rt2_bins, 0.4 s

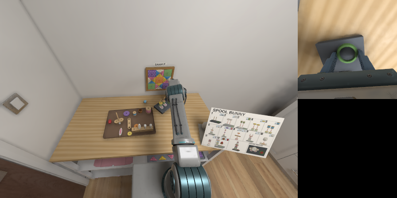R 738 -122 799, 1 0 -100, -84 -54 0, 54. Base. Camera 6 145 1562, 71 -5 -70, -7 -100 0

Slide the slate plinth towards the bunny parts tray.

0 116 124 128 126 127 94 155 128 128 128
